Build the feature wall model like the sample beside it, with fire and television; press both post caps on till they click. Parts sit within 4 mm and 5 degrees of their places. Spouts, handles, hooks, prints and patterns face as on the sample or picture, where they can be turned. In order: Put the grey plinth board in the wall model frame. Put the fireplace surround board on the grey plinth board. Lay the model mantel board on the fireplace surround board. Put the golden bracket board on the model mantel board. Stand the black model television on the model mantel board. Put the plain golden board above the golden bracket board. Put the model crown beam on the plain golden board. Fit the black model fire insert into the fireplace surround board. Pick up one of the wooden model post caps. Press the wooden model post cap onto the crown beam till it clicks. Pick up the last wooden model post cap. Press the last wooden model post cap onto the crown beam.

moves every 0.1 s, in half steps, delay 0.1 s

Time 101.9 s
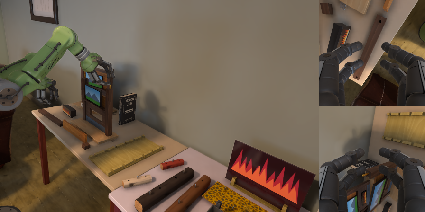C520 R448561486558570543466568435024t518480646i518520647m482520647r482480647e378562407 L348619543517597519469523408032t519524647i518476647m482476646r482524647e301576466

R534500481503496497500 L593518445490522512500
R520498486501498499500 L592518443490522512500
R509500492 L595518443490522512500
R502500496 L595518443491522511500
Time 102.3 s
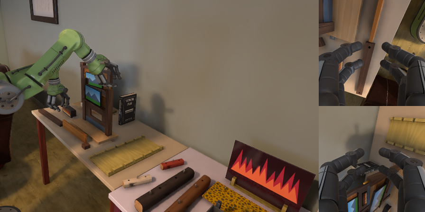C520 R455561483557568546469570435024t518480646i518520647m482520647r482480647e381563404 L371624529508599509450512414033t519524647i518476647m482476646r482524647e312573470

L591518447490522510500
L585520450488520508500
L568526461491516505500
L545532472494510503500
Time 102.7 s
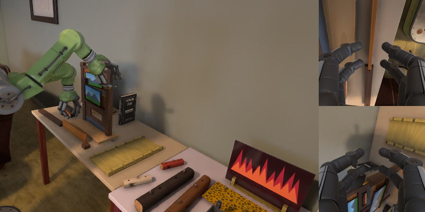C520 R455561483557568546469570435024t518480646i518520647m482520647r482480647e381563404 L388628519501600502439503421033t519524647i518476647m482476646r482524647e322570473

L523532484496506501500
L507524493
L499514499
L497504500501500499500
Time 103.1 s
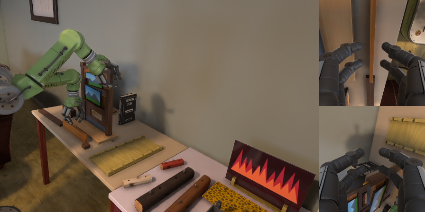C520 R455561483557568546469570435024t518480646i518520647m482520647r482480647e381563404 L392634516499600500436499423033t519524647i518476647m482476646r482524647e328570474

hold
hold
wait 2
R497498500
R496498501 L497498500
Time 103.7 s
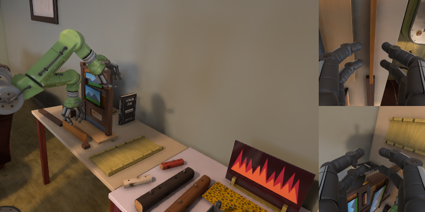C520 R455561483557568546469570435024t518480646i518520647m482520647r482480647e381563404 L392634516500600500436500423033t519524647i518476647m482476646r482524647e327571474

hold
Re507522513 Le500510503
Re508522512
hold
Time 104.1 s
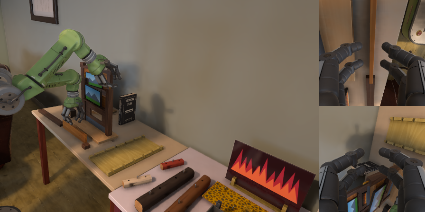C520 R455561483557568546470570435024t518480646i518520647m482520647r482480647e381564405 L392634516500600500436500423033t519524647i518476647m482476646r482524647e327572474

L497504500t500499500i500502500m500501500r500499500
R499498499 L497512500t500494498i500510497m500508498r500491498
L499522499t500498500i500503500m500502500r500498500
L499530499t500496499i500506499m500505499r500494499
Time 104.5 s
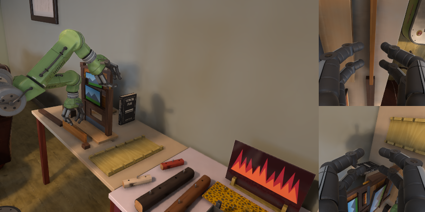C520 R455561483557568546469570435024t518480646i518520647m482520647r482480647e382565405 L392636517500600500436500423024t519521646i518481646m482480646r482520646e327573474

L499532499t500489497i500515495m500515495r500485495
L499530499t500498500i500503500m500503500r500497500
L499526499t500503502i500494502m500495502r500505502
L497520500
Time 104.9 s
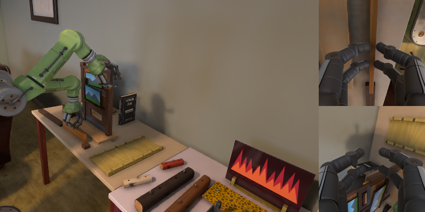C520 R455561483557568546469570435024t518480646i518520647m482520647r482480647e382565406 L392643517500600500436500423012t519516645i518488644m482487644r482513644e328574474

L497512500t500503501
hold
hold
Lt500497500i500503500m500503500r500497500
Lt500495500i500505500m500505500r500495500
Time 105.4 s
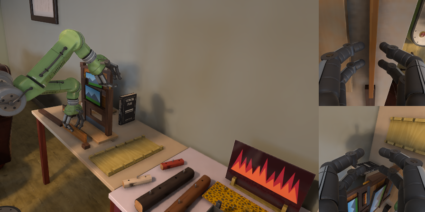C520 R455561483557568546469570435024t518480646i518520647m482520647r482480647e382565406 L392646517500600500436500423024t519520647i518480647m482480647r482520647e328575474

Lt500495500i500505500r500495500
Lt500495500i500506500m500505500r500495500
Lt500495500i500506500m500505500r500495500
Lt500495500i500506500m500505500r500495500
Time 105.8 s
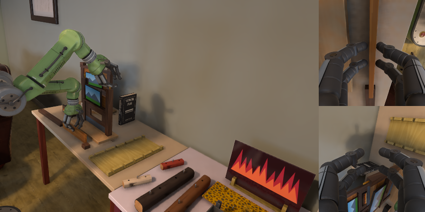C520 R455561483557568546469570435024t518480646i518520647m482520647r482480647e382565406 L392646517500600500436500423012t519514647i518486647m482485647r482514647e327575474

Lt500497500i500506500m500505500r500495500
L499500499t500496498i500506497m500505498r500495498
Lt500488494i500517491m500516492r500484492
Lt500481490i500526485m500525486r500474486
Lt500479489i500529484m500527485r500472484
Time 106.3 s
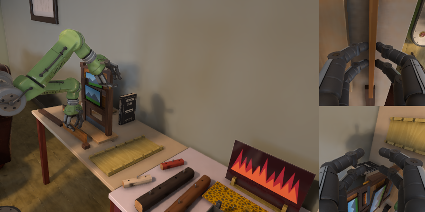C520 R455561483557568546469570435024t518480646i518520647m482520647r482480647e382565406 L392646517500600500436500423006t519511647i518489647m482489646r482511647e327575474

hold
hold
L499486499
L499476499
L500464500
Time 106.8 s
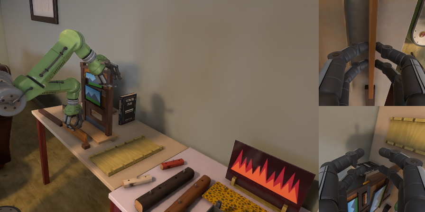C520 R455561483557568546469570435024t518480646i518520647m482520647r482480647e382565406 L392645517500600500436500423005t519511646i518489646m482489646r482511646e327575474

L500458500
L500462500
L499472499
L499484499
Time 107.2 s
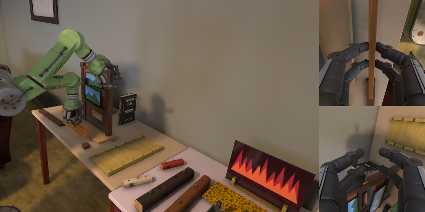C520 R455561483557568546469570435024t518480646i518520647m482520647r482480647e382565405 L392637517500600500436500423005t519511646i518489646m482489646r482511646e327573474

hold
hold
L499486499
L499470499500502500500
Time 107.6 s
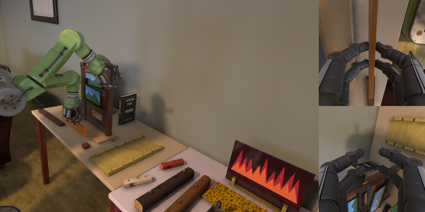C520 R455561483557568546469570435024t518480646i518520647m482520647r482480647e382565406 L392636517500600500436500423005t519511646i518489646m482489646r482511646e327572474

L499450501501502499500
L501432504500504497500
L503418509502504496500e505476506
L505410511503504497500e512472510
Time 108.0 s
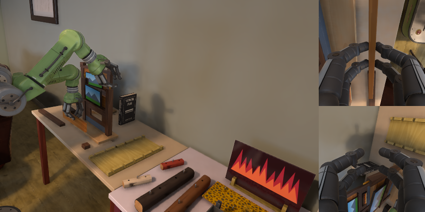C520 R455561483557568546469570435024t518480646i518520647m482520647r482480647e382565405 L392626517501600501435501424005t519511646i518489646m482489646r482511646e327569474

Re503506503 L511408514501504499500
L516408517
L519412520
L523410522500502500500
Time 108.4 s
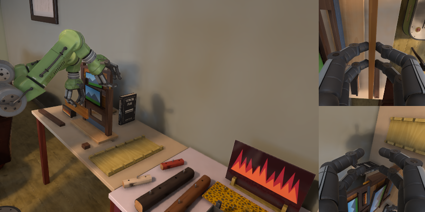C520 R455561483557568546469570435024t518480646i518520647m482520647r482480647e382566406 L395605521503600502433503426005t519511646i518489646m482489646r482511646e332558478

L526410525
L526412525
L526414525
L529414525501500501500
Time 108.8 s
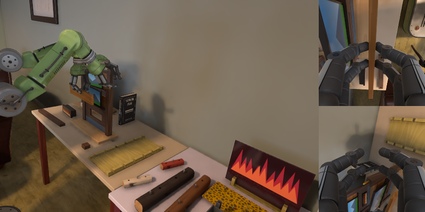C520 R455561483557568546469570435024t518480646i518520647m482520647r482480647e382566406 L400588526503600502432503427005t519510646i518489646m482489646r482511646e338548482

L530418526
L530426526
L529446531
L532464533
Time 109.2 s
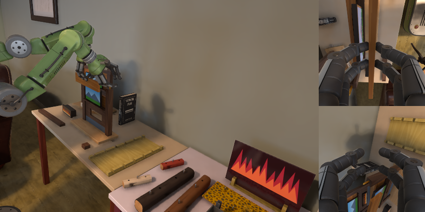C520 R455561483557568546469570435024t518480646i518520647m482520647r482480647e382566406 L407572531502600502432503427005t519510646i518489646m482489646r482511646e345532488

L532482536
L532494536
L523500528
L515502519
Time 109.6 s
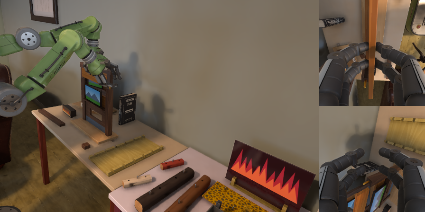C520 R455561483557568546469570435024t518480646i518520647m482520647r482480647e382566406 L415567539501600502432502427005t519510646i518489646m482489646r482511646e353524494

hold
hold
hold
L499498499
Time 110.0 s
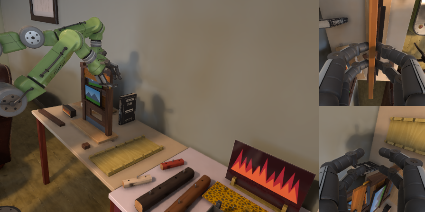C520 R455561483557568546469570435024t518480646i518520647m482520647r482480647e382566406 L417567542502600502432503427005t519510646i518489646m482489646r482511646e355523496

L499500499
L499504499
L497510497499502501500
L496514498
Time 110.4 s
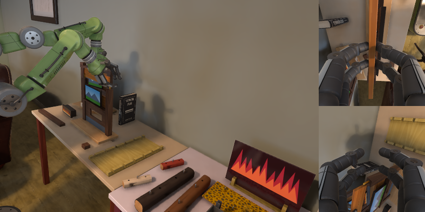C520 R455561483557568546469570435024t518480646i518520647m482520647r482480647e382566406 L417568542502600502432503427005t519510646i518489646m482489646r482511646e355524496

L496516498
L496516498
L497514497
hold
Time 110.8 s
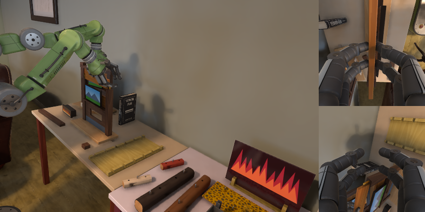C520 R455561483557568546469570435024t518480646i518520647m482520647r482480647e382566406 L417572542501600501431502427005t519510646i518489646m482489646r482511646e355525496

hold
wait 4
L496498498
hold
hold
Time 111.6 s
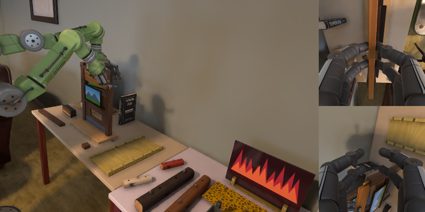C520 R455561483557568546469570435024t518480646i518520647m482520647r482480647e382566406 L417573542501600501431502427005t519510646i518489646m482489646r482511646e355526496

hold
L497508497
L497520497
L497532497
L497536497
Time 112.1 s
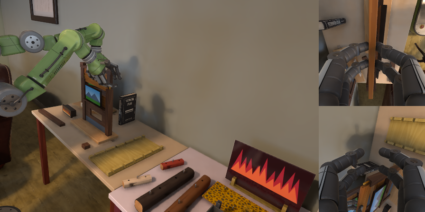C520 R455561483557568546469570435024t518480646i518520647m482520647r482480647e382566406 L417576541501600501431502427005t519510646i518489646m482489646r482511646e354528496

L497532497
L496524498
L496518498
L497514500
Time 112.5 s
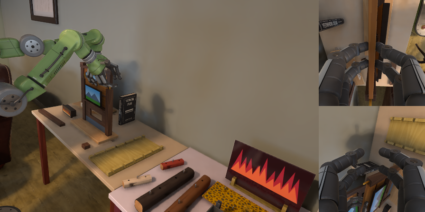C520 R455561483557568546469570435024t518480646i518520647m482520647r482480647e382566406 L417583541501600501431502427005t519510646i518489646m482489646r482511646e354532496

L499508499
hold
L497500497
hold
Lt500485493i500522489m500521490r500479490
Lt500495498i500508497m500507497r500492497
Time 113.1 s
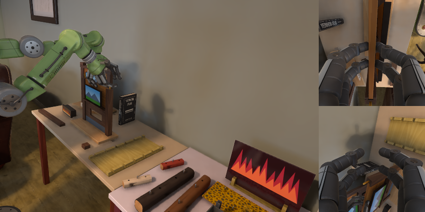C520 R455561483557568546469570435024t518480646i518520647m482520647r482480647e382566406 L417584542502600501431502427006t519511646i518489646m482489646r482511646e354534496

Lt500501500i500499500m500499500r500501500
Lt500501500i500499500m500499500r500501500
Lt500502500i500499500m500499500r500501500
Lt500502500i500498500m500498500r500502500
Lt500503500i500498500m500497500r500503500
hold
Li500498500m500499500
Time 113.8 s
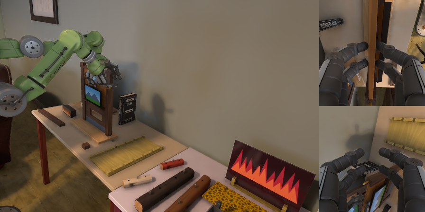C520 R455561483557568546469570435024t518480646i518520647m482520647r482480647e382566406 L417585541501600501431502427013t519515647i518486647m482485646r482515646e354534496

Lm500499500
L497496497t500502500i500497500m500497500r500503500
L497488497t500506500i500494500m500494500r500506500
L496476498
L497462500
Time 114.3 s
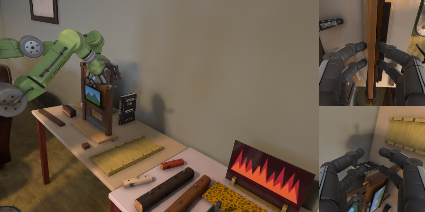C520 R455561483557568546469570435024t518480646i518520647m482520647r482480647e382566406 L417583541501600501431502427022t519519647i518481647m482481646r482519646e354533496

L499456499
L499462499e504478504
L497474497e503488503
Le503494503
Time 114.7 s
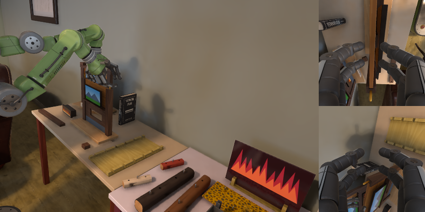C520 R455561483557568546469570435024t518480646i518520647m482520647r482480647e382566406 L417576541502600502431502427027t519522647i518479647m482479646r482521647e354529496

hold
hold
L499498499
hold
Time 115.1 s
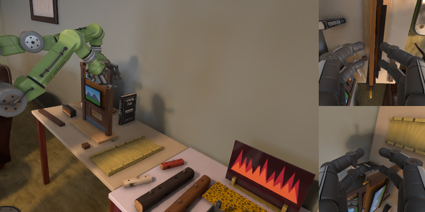C520 R455561483557568546469570435024t518480646i518520647m482520647r482480647e382566406 L417575541501600501431502427027t519522647i518479647m482479646r482521647e354528496

hold
L483494497501500499500t500503500i500497500m500497500r500503500
L465490495502498496500t500508500i500492500m500491500r500509500
L442488494503496494500t500513500i500486500m500486500r500514500
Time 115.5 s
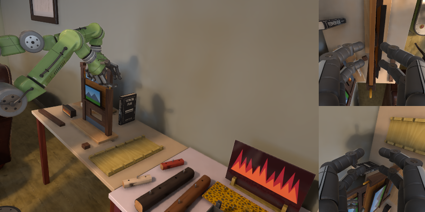C520 R455561483557568546469570435024t518480646i518520647m482520647r482480647e382566406 L416574541502600502431502427028t519522647i518478647m482478646r482522647e354528496

L421490492503496494500t500511500
L402500496503496494500
L392514503503496494500
L391532510503496497500
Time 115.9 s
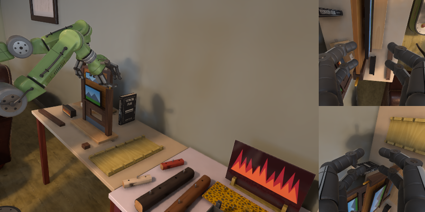C520 R455561483557568546469570435024t518480646i518520647m482520647r482480647e382566406 L401573541507600505434508426054t519535647i518465647m482465646r482535647e340536491

L398548514
L406564520499498501500
L414572523497498503500
L422578525498498504500
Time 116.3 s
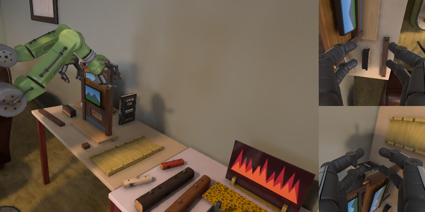C520 R455561483557568546469570435024t518480646i518520647m482520647r482480647e382566406 L379582544509599506435510424055t519536647i518464647m482464646r482536647e325547487

L427582528498498504500
L430586528497498506500
L431584526
L433586528498498504500
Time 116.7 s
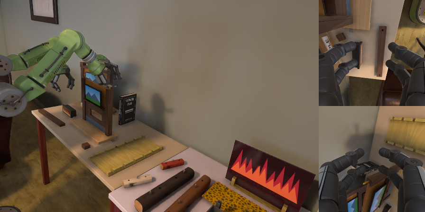C520 R455561483557568546469570435024t518480646i518520647m482520647r482480647e382566406 L363600551506600504436507423055t519536647i518464647m482464646r482536647e317558487

L433586528498498504500
L433582528498500504500
L434584526498500504500
L437582527498498504500
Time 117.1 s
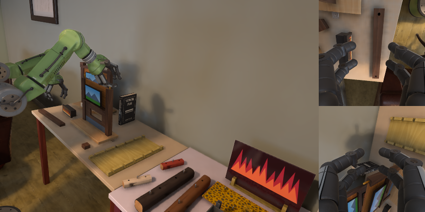C520 R455561483557568546469570435024t518480646i518520647m482520647r482480647e382566406 L349619557503600502436503423055t519536647i518464647m482464646r482536647e312567488

L443578524498498504500
L456570517
L470560512
L484544504501500501500
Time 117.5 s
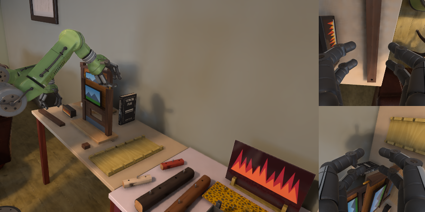C520 R454561483557568546469570435024t518480646i518520647m482520647r482480647e382566406 L336638563501600500437500422055t519536647i518464647m482464646r482536647e308573491

L494528500
L499512499
hold
hold
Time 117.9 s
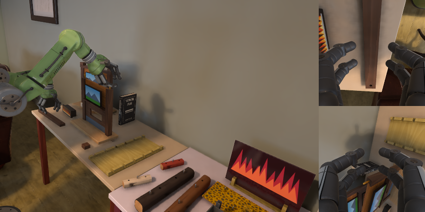C520 R454561483557568546469570435024t518480646i518520647m482520647r482480647e382566406 L335643563500600500437500422055t519536647i518464647m482464646r482536647e308574491

hold
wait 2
L501498499
L503498500
hold
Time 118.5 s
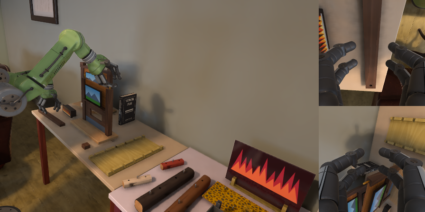C520 R454561483557568546469570435024t518480646i518520647m482520647r482480647e382566406 L335643563500600500437500422055t519536647i518464647m482464646r482536647e308574491

hold
hold
L500508497t500499500i500501500
L500520497t500494499i500509499m500508499r500491499
L500528497t500498500i500502500m500502500r500498500
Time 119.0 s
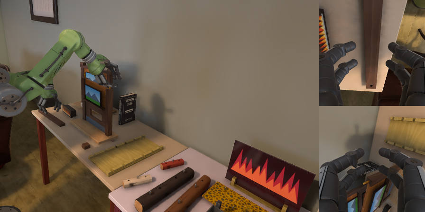C520 R454561483557568546469570435024t518480646i518520647m482520647r482480647e382566406 L335644564500600500437500422055t519536647i518464647m482464646r482536647e308574491

L500530497t500496499i500506499m500505499r500494499
L499530496t500500501i500499500m500500501r500501500
L500528497
L499522499
